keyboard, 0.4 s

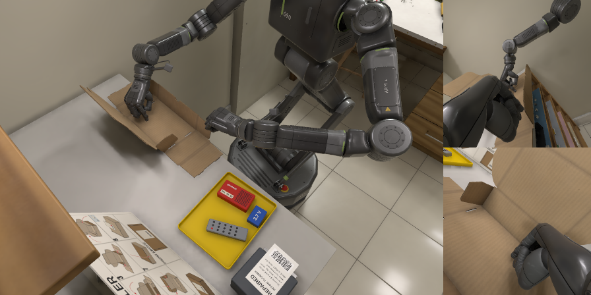R -267 819 724, 10 98 -19, -43 -13 -89, 0, tips 21 44 80, 17 51 125, 6 43 74, -10 40 66, -22 39 60. L -15 759 631, -42 86 28, 68 50 -53, 0, tips 21 -44 81, 17 -48 124, 6 -43 74, -10 -40 66, -22 -39 60. Base. Camera 1664, 1 81 58, 100 -1 0

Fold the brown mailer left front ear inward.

L> a32 f22 w3 l1
